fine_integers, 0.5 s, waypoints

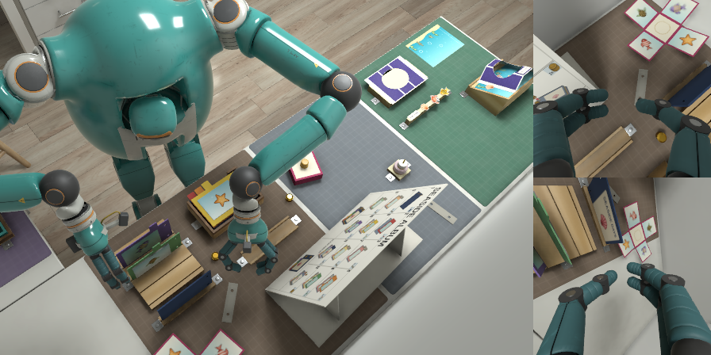R 468 -209 998, 60 15 -79, 79 0 61, 13, tips 0 -15 146, 12 15 147, -12 14 147. L 549 62 918, 53 -19 -83, -45 -89 -9, 34, tips 0 26 130, 12 -25 131, -12 -25 131. Base. Camera 872 -122 2016, -42 26 -87, 43 90 6
46845,-20864,99795,18442,19397,7842,1280,0,-1543,14569,1152,1452,14654,-1152,1442,14656,54877,6225,91751,28628,-7185,9103,3387,0,2598,12968,1152,-2495,13088,-1152,-2504,13089,0,0,0

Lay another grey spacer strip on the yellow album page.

46663,-20800,99835,18430,19392,7840,1270,0,-1524,14564,1152,1370,14655,-1152,1413,14660,54677,6309,91871,28611,-7142,9043,3359,0,2572,12971,1152,-2504,13079,-1151,-2514,13080,3483,-2236,-841
